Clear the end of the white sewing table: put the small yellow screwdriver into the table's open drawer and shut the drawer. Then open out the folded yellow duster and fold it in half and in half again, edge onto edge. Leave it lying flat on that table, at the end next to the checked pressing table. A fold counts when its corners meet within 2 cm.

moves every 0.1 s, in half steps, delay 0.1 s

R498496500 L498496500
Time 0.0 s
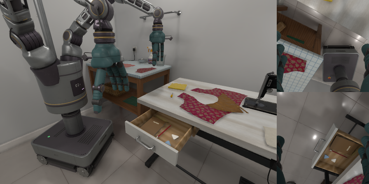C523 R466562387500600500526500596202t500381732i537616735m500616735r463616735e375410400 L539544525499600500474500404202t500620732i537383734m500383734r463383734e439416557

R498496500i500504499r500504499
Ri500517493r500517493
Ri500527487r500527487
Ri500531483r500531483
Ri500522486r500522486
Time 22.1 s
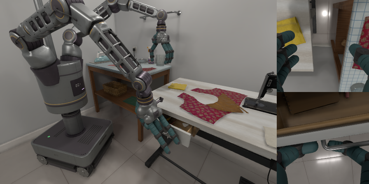C523 R520630406515597517561505421020t500474708i537664706m500523710r463664706e427468411 L549545541500600500426500567139t500586732i537418735m500418735r463418735e446427578

R558494564
R544494551
R529494532
hold
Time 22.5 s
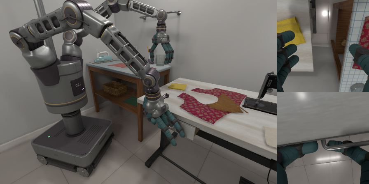C523 R529630416515597517561504421020t500474708i537664706m500523711r463664706e431473419 L549545541500600500426500567139t500586732i537418735m500418735r463418735e446427578

R504494507
hold
hold
Rm500499500
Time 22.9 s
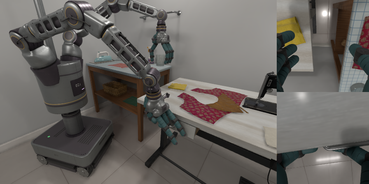C523 R530630417516597517561504421021t500474708i537664706m500523711r463664706e432472419 L549545541500600500426500567139t500586732i537418735m500418735r463418735e446427578

R503494503
R503494505
R506494507
R506494509
R506494509
R506494509
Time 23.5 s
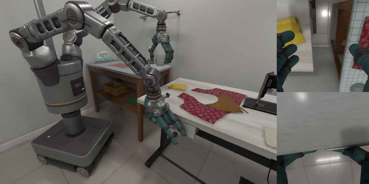C523 R530630417516597517561504421020t500474708i537664706m500523711r463664706e432473420 L549545540500600500426500567139t500586732i537418735m500418735r463418735e447427578

R506494507
R506494507
R506492509
R509492510
R509492512
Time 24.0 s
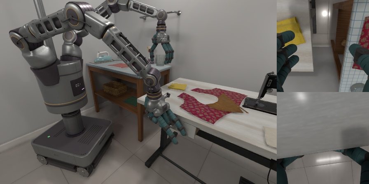C523 R531630418516597517561504421020t500474708i537664706m500523711r463664706e432473420 L549545540500600500426500567139t500586732i537418735m500418735r463418735e447427578

R510492514
R498496500500498500500
R498494499498496500500m500499499
hold
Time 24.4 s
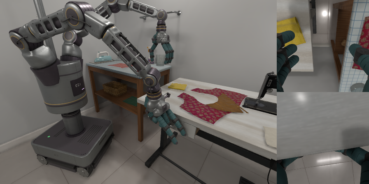C523 R531630418517597517559504420020t500474708i537664706m500523711r463664706e432473420 L549545540500600500426500567139t500586732i537418735m500418735r463418735e447427578

L498496500
R501494504
hold
R496492499498496500500 L500502498
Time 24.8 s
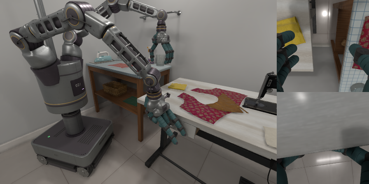C523 R531630418516597517561504421020t500474708i537664706m500523710r463664706e432473420 L549545541500600500426500567139t500586732i537418735m500418735r463418735e447427578

R484490486 L507518494
R468486465 L516534490502500501500
R445484440 L523546486
R428480430500498500500m500501501 L525550483
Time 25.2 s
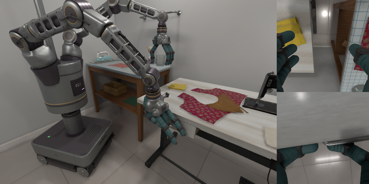C523 R527628413516597516562503421020t500474708i537664706m500522710r463664706e429468416 L551550539499600500426499567139t500586732i537418735m500418735r463418735e451433575

R416474429499496502500 L523550484502500500500
R407466437499494504500 L523548484
R400460441497492505500 L525550483
R397458446498492507500 L527550483501500498500
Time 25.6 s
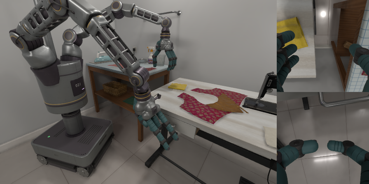C523 R510623400516598515564501423020t500474708i537664706m500523711r463664706e419455406 L557561536497600501426497567139t500586732i537418735m500418735r463418735e457444570

R398458450496492507500 L527550483502500500500
R398460450496490507500 L527550485
R398460450496490509500 L526552489501502498500
R398458448496490509500 L525550492
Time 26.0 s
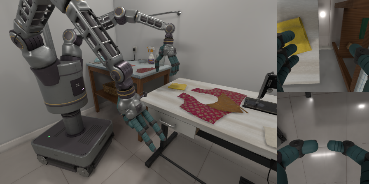C523 R489616389513598512569499428020t500474708i537664706m500523711r463664706e408441400 L562572533495600502426495567140t500586732i537418735m500418735r463418735e463457563

R398458448496492509500 L525548492501500496500
R396458448496492509500 L523544492
R398458450496492509500 L521538493
R398458450496490507500 L517530496
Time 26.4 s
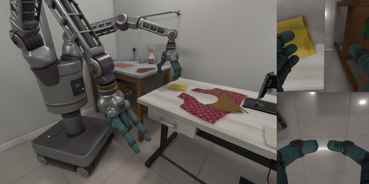C523 R469607379510599509573499432020t500474708i537664706m500523711r463664706e396429397 L567583531495600503426495568140t500585732i537418735m500418735r463418735e467469558

R398460448496492507500
R398460448496492507500
R398458450496492509500
R398458448496492509500
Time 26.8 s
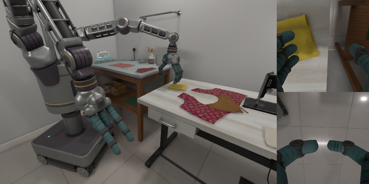C523 R445598367506600505578498438020t500474708i537664706m500523711r463664706e383420394 L569586530496600503426495568139t500585732i537418735m500418735r463418735e467471557

R400458447496492507500
R398458450496492507500 L499498502
R399458452496492507500
R401458451496492507500
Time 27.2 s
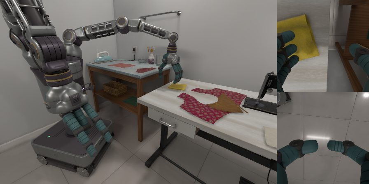C523 R428591357504600502582498442020t500474708i537664706m500523711r463664706e369412393 L570586530497600503426496568139t500585732i537418735m500418735r463418735e467471557

R406462454496492507500
R418466461497494505500
R441474470497496505500
R462482481
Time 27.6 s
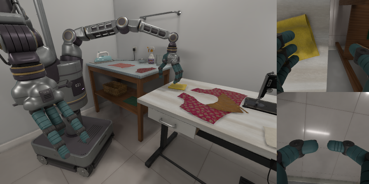C523 R410585348502600500585498447020t500474708i537664706m500523711r463664706e358406393 L570586530497600503426496568139t500585732i537418735m500418735r463418735e467472557

R483492492499498504500
hold
hold
R499496502
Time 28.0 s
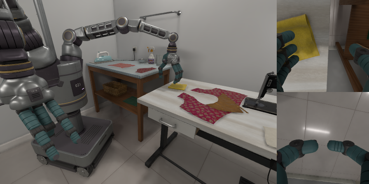C523 R406584346500600500585500448020t500474708i537664706m500523711r463664706e358406393 L570586530497600503426496568139t500585732i537418735m500418735r463418735e467471557

hold
hold
R499496504 L497496505
L498498507
R497494505
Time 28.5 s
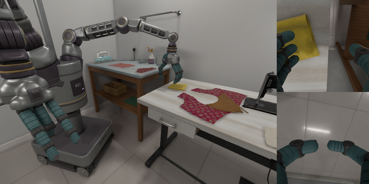C523 R406583347500600499585500448020t500474708i537664706m500523711r463664706e358406393 L570586531497600503426496568139t500585732i537418735m500418735r463418735e467471557

hold
hold
hold
L499506502
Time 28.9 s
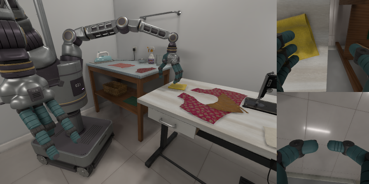C523 R406583347500600499585500448020t500474708i537664706m500523711r463664706e358406394 L570586531497600503426496568139t500585732i537418735m500418735r463418735e467471557

L499518502
L497524503
L499522502
L499510502
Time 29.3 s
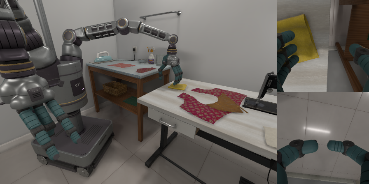C523 R406583347500600499585500448020t500474708i537664706m500523711r463664706e358406394 L570591531497600503426496568139t500585732i537418735m500418735r463418735e468474557

hold
L497496503
hold
hold
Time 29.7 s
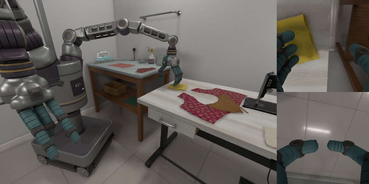C523 R406583347500600499585500448020t500474708i537664706m500523711r463664706e358406394 L570591531497600503426496568139t500585732i537418735m500418735r463418735e468474557

L499500502
L499504502
L496508501
L496510501
L496510501
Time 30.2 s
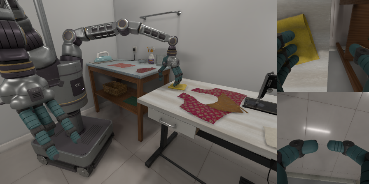C523 R406583347500600499585500448020t500474708i537664706m500523711r463664706e358406394 L570593531497600503426496568139t500585732i537418735m500418735r463418735e468475557

L499508502
L499508502
L497508503
L497496503
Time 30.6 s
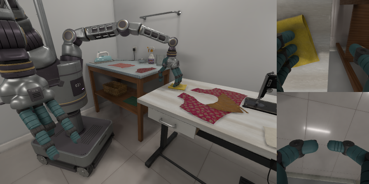C523 R406583347500600499585500448020t500474708i537664706m500523711r463664706e358406394 L570595531497600503426496568139t500585732i537418735m500418735r463418735e468476557

hold
hold
hold
hold
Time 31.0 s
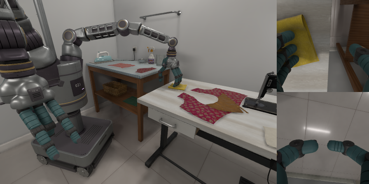C523 R406583347500600499585500448020t500474708i537664706m500523711r463664706e358406394 L570595531497600503426496568140t500585732i537417735m500417735r463418735e468476557

hold
hold
L488498493500498500500
L472500478500494500500
L453502462500488500500
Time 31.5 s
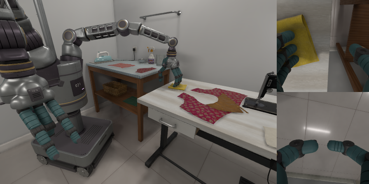C523 R406583347500600499585500448020t500474708i537664706m500523711r463664706e358406394 L569595530497600503426496567140t500585732i537417735m500417735r463418735e467473557

L438502452500484502500
L430500444500482502500
L427500440500482502500
L427500442501482504500
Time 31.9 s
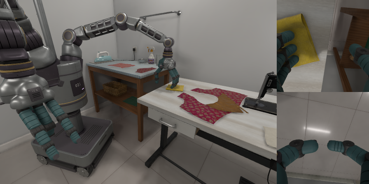C523 R406583347500600500585500448020t500474708i537664706m500523711r463664706e358406394 L557595519498600502418498557140t500585732i537417734m500417735r463418735e464458557

L427498442501484504500
L433498441501482506500
L437500440501478506500
L447500439500472506500
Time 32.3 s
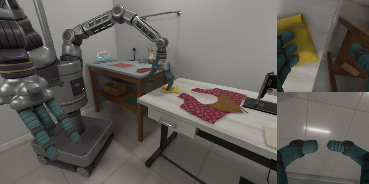C523 R406583347500600500585500448020t500474708i537664706m500523711r463664706e358406394 L543595507498600502411498545140t500585732i537417734m500417735r463418735e460449552

L455500439499466504500
L462500440501462504500i500501500
L463500435501462504500
L467500436499462504500i500501500
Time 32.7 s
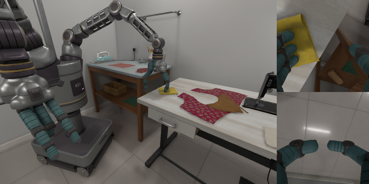C523 R406583347500600499585500448020t500474708i537664706m500523711r463664706e358406394 L534595495498600501402498520140t500585732i537417734m500417735r463417735e457445543

L469500436499462504500
L473500437499462504500
L472500433499462504500
L477502436499462504500
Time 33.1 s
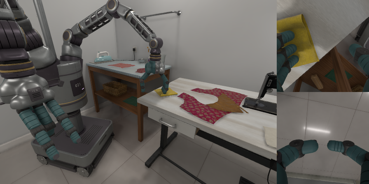C523 R406583347500600499585500448020t500474708i537664706m500523711r463664706e358406394 L528595481497600500400497492140t500585732i537417734m500417735r463417735e454444533

L479502435499462502500
L482502439499462502500
L484500438497462503500i500501501
L490500445497462503500
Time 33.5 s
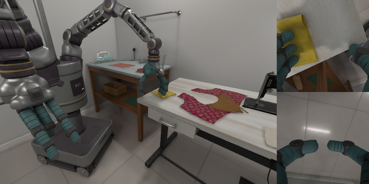C523 R406583347500600499585500448020t500474708i537664706m500523711r463664706e358406394 L524595468498600500407498464140t500585732i537417734m500417735r463417735e451444522

L497500449497462503500
L503500456497460503500
L506500459497462503500
L508502465499462502500i500502500m500501500
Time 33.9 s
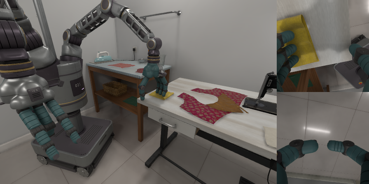C523 R406583347500600499585500448020t500474708i537664706m500523711r463664706e358406394 L524595457498600499423497436140t500585732i537417735m500417735r463417735e449447514

L509502465497462503500
L512500466496462501500
L515500469496462501500
L515500469496462501500
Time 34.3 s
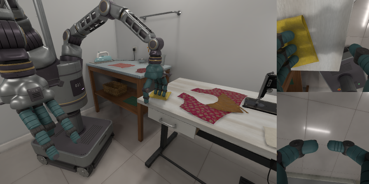C523 R406583347500600499585500448020t500474708i537664706m500523711r463664706e358406394 L526595451498600498442497419140t500585732i537417735m500417734r463417735e448452508

L518502473496460501500
L516502475496460501500
L517502477496462501500r500501500
L519502479496462501500
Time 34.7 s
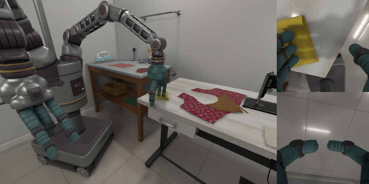C523 R406583347500600499585500448020t500474708i537664706m500523711r463664706e358406394 L530595446499600498468498405140t500585732i537418735m500417734r463417735e448457502

L520502482496462499500
L521502486496460499500
L518502489496460499500
L517502494496460499500
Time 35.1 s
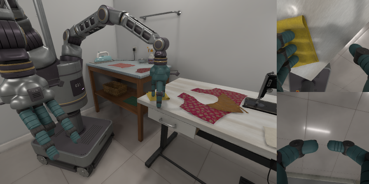C523 R406583347500600499585500448020t500474708i537664706m500523711r463664706e358406394 L534595442500600498496498400140t500585732i537418735m500417734r463417734e447464499

L515502496496462499500
L515502500496462499500i500499500
L513502503496460499500
L514502507494460500500
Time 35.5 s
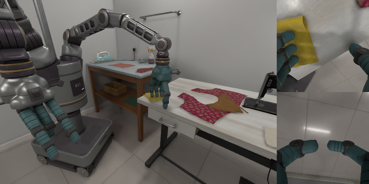C523 R406583347500600499585500448020t500474708i537664706m500523711r463664706e358406394 L538595442500600499524499403140t500585732i537418735m500417734r463417734e447467497

L512502507493462498500
L511502510495466497500i500499500
L506502507496474499500
L505502503498484499500
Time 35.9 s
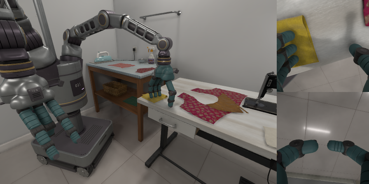C523 R406583347500600499585500448020t500474708i537664706m500523711r463664706e358406394 L540595443501600498549498413140t500585732i537418734m500417734r463417734e448468497

hold
L500502500i500499500r500502500
L500502500495500497500
hold
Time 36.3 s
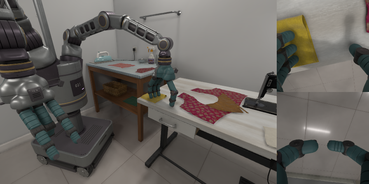C523 R406583347500600499585500448020t500474708i537664706m500523711r463664706e358406394 L541595443501600499553498415140t500585732i537418734m500418734r463417734e448469496

hold
L499494502500500500500i500500501m500501501r500503501
L499482502498500499500t500494499i500506500m500507500r500507500
L500466500495502497500t500489500i500512500m500512500r500512500
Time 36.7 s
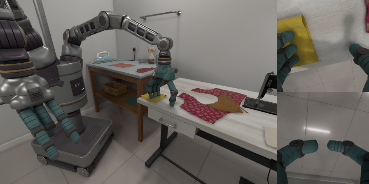C523 R406583347500600499585500448020t500474708i537664706m500523711r463664706e358406394 L540595444500600500553499415139t500585732i537417735m500418735r463419735e448469496

L498454500495506497500t500489500i500511500m500511500r500512500
L493458504498512499500t500492500i500512500m500512500r500512500
L488474509500520500500t500495500i500512500m500512500r500512500
L485488512500528500500t500495500i500512500m500512500r500512500
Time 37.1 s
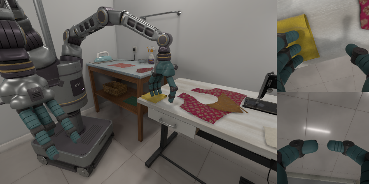C523 R406583347500600500585500448020t500474708i537664706m500523711r463664706e358406394 L540588443502600497548496412113t500574732i537432735m500433735r463434734e446460498

L483494515500530500500t500493500i500512500m500512500r500512500
L481494515502532501500t500489500i500512500m500512500r500512500
L483492515502532501500t500488500i500512500m500512500r500512500
L481496515502532501500t500488500i500512500m500512500r500512500
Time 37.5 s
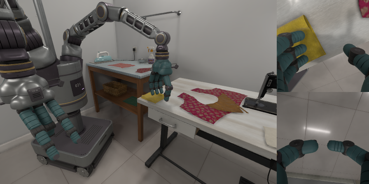C523 R406583347500600500585500448020t500474708i537664706m500523711r463664706e358406394 L537587446502600497527497404089t500566732i537447735m500448735r463449735e445455500

L481496515500532502500t500488500i500511500m500511500r500505500
L481494515500532500500t500488500i500505500m500505500r500505500
L483494515502530500500t500488500i500504500m500503500r500504500
L481496515502530501500t500499500i500501500r500501500
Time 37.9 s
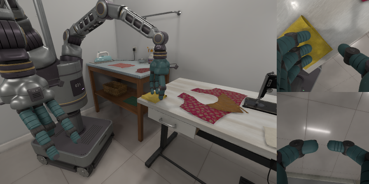C523 R406583347500600500585500448020t500474708i537664706m500523711r463664706e358406394 L533587449501600497504497400065t500552732i537458735m500459735r463458735e445450503

L481496513502532501500t500495498i500505499m500505499r500504499
L481496515500532502500t500497500i500501500m500501500r500501500
L481494515500532502500t500495500
L483494515500532502500
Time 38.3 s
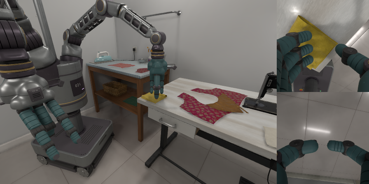C523 R406583347500600500585500448020t500474708i537664706m500523711r463664706e358406394 L530587451501600498481498402057t500546731i537461734m500461734r463461734e445447506

L481496513502532500500t500497500i500502500m500501500r500502500
L483494515502532500500t500491498i500505499m500505499r500505499
L481494513502532500500t500499500i500499500m500499500r500499500
L481496515502530501500i500498500
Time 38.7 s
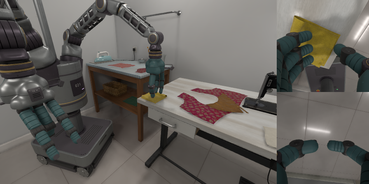C523 R406583347500600500585500448020t500474708i537664706m500523711r463664706e358406394 L527587454501600499458500409049t500540731i537463734m500463734r463463734e444443509

L481496515500530502500
L483494515500530502500
L485494512500528502500
L487496512502524501500
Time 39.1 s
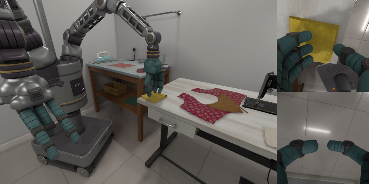C523 R406583347500600500585500448020t500474708i537664706m500523711r463664706e358406394 L523586456500600500439500421054t500542732i537461734m500461734r463460734e444440512

L490496509502514500500
L495498505500506500500
L499496502
hold
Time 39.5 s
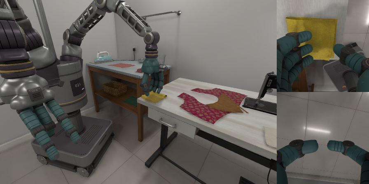C523 R406583347500600500585500448020t500474708i537664706m500523711r463664706e358406394 L522586457501600500432501427054t500542732i537461734m500460734r463460734e444439513

hold
hold
L493500506500510500500
L488504511500522500500
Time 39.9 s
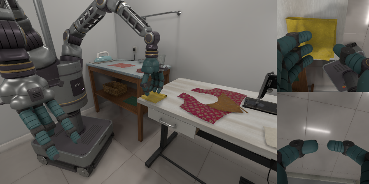C523 R406583347500600500585500448020t500474708i537664706m500523711r463664706e358406394 L521586457500600500430500428054t500542732i537461734m500460734r463460734e444439513

L486506516502530500500
L486504516501534498500
L486504516500534498500
L484504517500532500500
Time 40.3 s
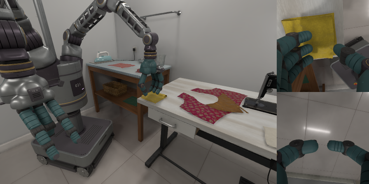C523 R406583347500600500585500448020t500474708i537664706m500523711r463664706e358406394 L519588460501600501417502444054t500542732i537461734m500460734r463460734e444437516

L484506519502532500500
L486508516502530500500
L490512511500522500500
L496514507500512500500
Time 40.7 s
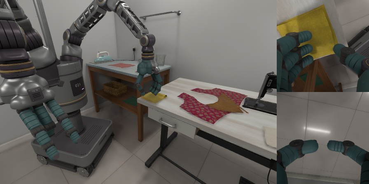C523 R406583347500600500585500448020t500474708i537664706m500523711r463664706e358406394 L516590463502600501407503464054t500543732i537461734m500460734r463460734e445435519

L497510505
L497502503
hold
hold
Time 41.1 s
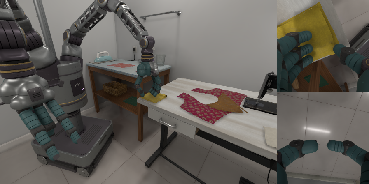C523 R406583347500600500585500448020t500474708i537664706m500523711r463664706e358406394 L516593463502600501406502467054t500543732i537461734m500460734r463460734e445436519

hold
hold
L500496500
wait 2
L499498502
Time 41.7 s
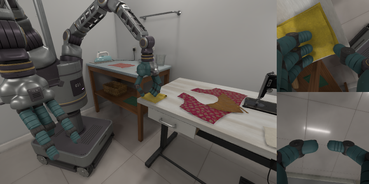C523 R406583347500600499585500448020t500474708i537664706m500523711r463664706e358406394 L516592463502600501406502467054t500543732i537461734m500460734r463460734e445436518

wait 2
L499498502
L499502502
L499506502
L499508502
